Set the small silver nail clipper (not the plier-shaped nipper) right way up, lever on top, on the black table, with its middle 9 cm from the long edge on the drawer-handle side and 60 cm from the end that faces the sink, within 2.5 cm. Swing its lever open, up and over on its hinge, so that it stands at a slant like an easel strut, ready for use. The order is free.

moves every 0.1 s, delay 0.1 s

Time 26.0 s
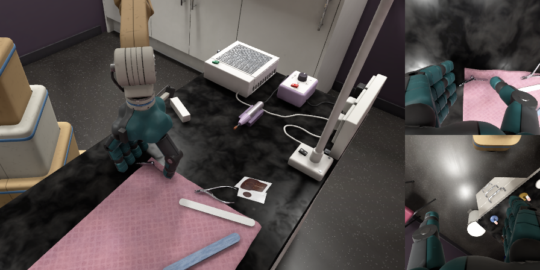C544 R301605284499600500599501513157t500404681i543593684m514593684r486593684l457593684e284547365 L475651382505600497587494451082t500556680i543448683m514448683r486448683l457448683e455571464

L500498500500501500500
L501498500t500496500i500502500m500502500r500502500l500502500
L502498500500501500500t500495500i500505500m500505500r500505500l500505500
L502498500
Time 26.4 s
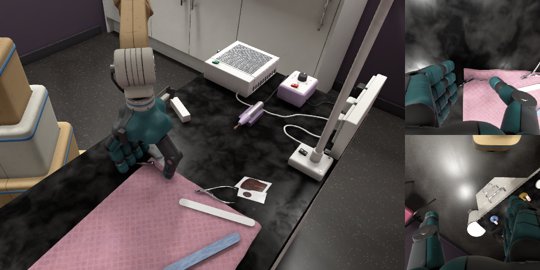C544 R301605284499600500599501513157t500404681i543593684m514593684r486593684l457593684e284547365 L476651381505600497586494450078t500553680i543449683m514449683r486449683l457449683e455571464

L501498500500501499500t500495500i500505500m500505500r500505500l500505500
L501498500499501499500t500495500i500505500m500505500r500505500l500505500
L501498500t500495500i500505500m500505500r500505500l500505500
L501498500500501500500t500498500i500501500m500501500r500501500l500501500
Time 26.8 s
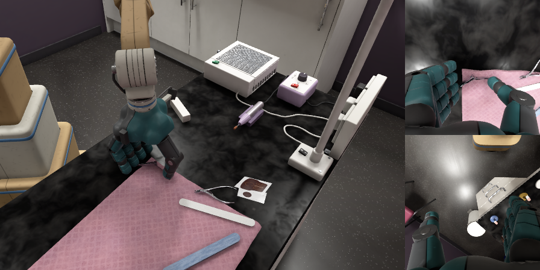C544 R301605284499600500599501513157t500404681i543593684m514593684r486593684l457593684e284547365 L477651381506600497586493449068t500549680i543455683m514455683r486455683l457455683e455571464

L500498500t500494499i500502500m500502500r500502500l500502500
Lt500498500i500502500m500502500r500502500l500502500
Lt500497500i500501500m500501500r500501500l500501500
Lt500494500i500503500m500503500r500503500l500503500
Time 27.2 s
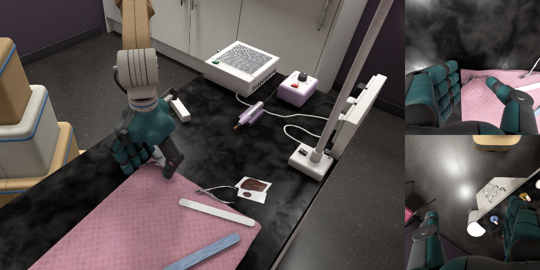C544 R301605284499600500599501513157t500404681i543593684m514593684r486593684l457593684e284547365 L477651381506600497585494448062t500545680i543457683m514457683r486457683l457457683e455570463

Lt500491499i500504500m500504500r500504500l500504500
L499495501t500493499
L497489502i500504500m500504500r500504500l500504500
L497487507499501499500t500504501i500499500m500499500r500499500l500499500
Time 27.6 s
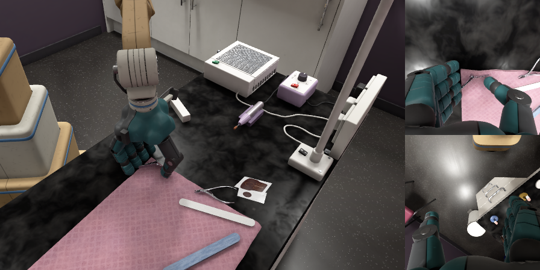C544 R301605284499600500599501513157t500404681i543593684m514593684r486593684l457593684e284547365 L477650381506600497585494448053t500539680i543460684m514460684r486460684l457460684e456570464

L498492515500502500500t500506501i500497500m500497500r500497500l500497500
L499497517i500497500m500497500r500497500l500497500
L499498510
hold
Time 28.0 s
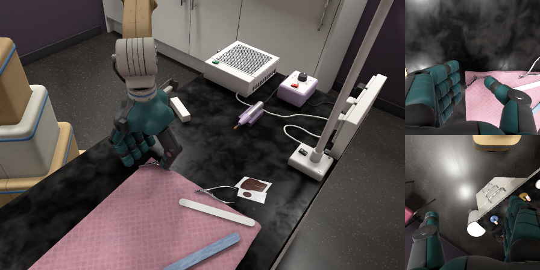C544 R301605284499600500599501513157t500404681i543593684m514593684r486593684l457593684e284547365 L476648386506600496584493447058t500543680i543459683m514459683r486459683l457459683e458568469

hold
L500504507500501500500
L500508513501502501500
R499498503 L499506508501502501500
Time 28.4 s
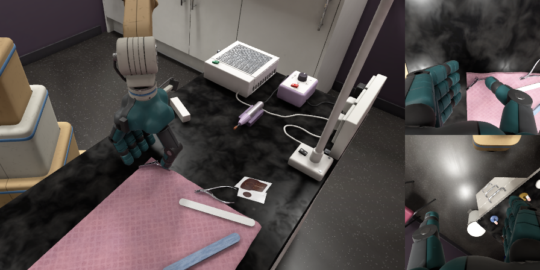C544 R301605284499600501599501513157t500404681i543593684m514593684r486593684l457593684e284547365 L476649387505600497584494446059t500544680i543459683m514459683r486459683l457459683e457568470

L497501497500502500500t500501500
L495499491
L494498492500501500500
L494497493
